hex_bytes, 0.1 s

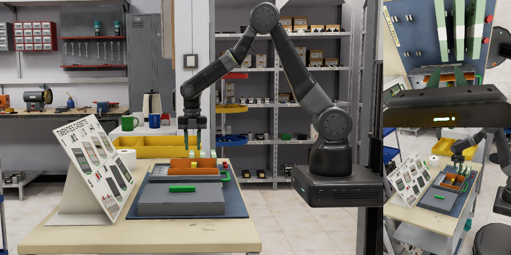R 0 290 1525, 0 100 -1, 100 0 0, 34. Base. Camera 413, 0 14 99, 100 1 0

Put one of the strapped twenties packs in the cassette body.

9217F1802800800800AFF800800800
